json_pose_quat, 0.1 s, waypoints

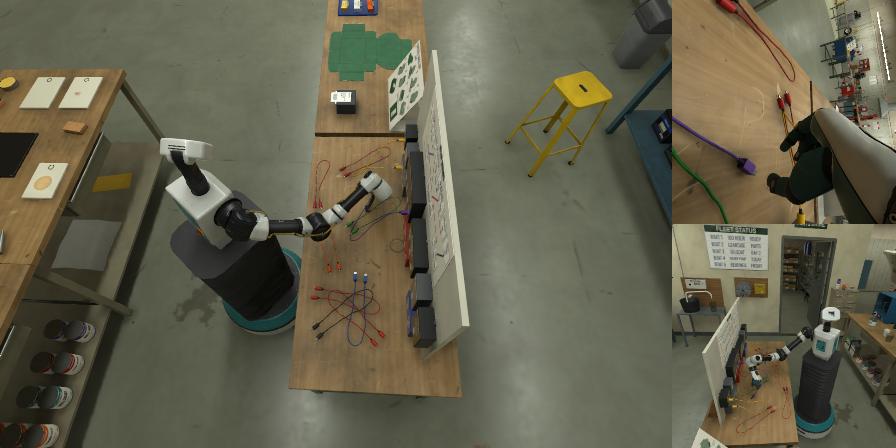R 630 -309 93, 49 5 -87, -9 100 0, 19, tips 15 23 124, 15 71 125, 6 43 74, -10 41 66, -21 39 60. Base. Camera -148 -897 1562, 31 35 -88, 68 -73 -5
{"arm": {"position": [0.630, -0.309, 0.093], "rotation": [0.256, -0.042, 0.966, 0.012], "gripper": 0.019, "thumb": [0.015, 0.023, 0.124], "index": [0.015, 0.071, 0.125], "middle": [0.006, 0.043, 0.074], "ring": [-0.010, 0.041, 0.066], "little": [-0.021, 0.039, 0.060]}, "base": [0.000, 0.000, 0.000]}

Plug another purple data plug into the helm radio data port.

{"arm": {"position": [0.637, -0.302, 0.073], "rotation": [0.328, -0.047, 0.943, 0.018], "thumb": [0.016, 0.023, 0.124], "middle": [0.006, 0.044, 0.074]}}
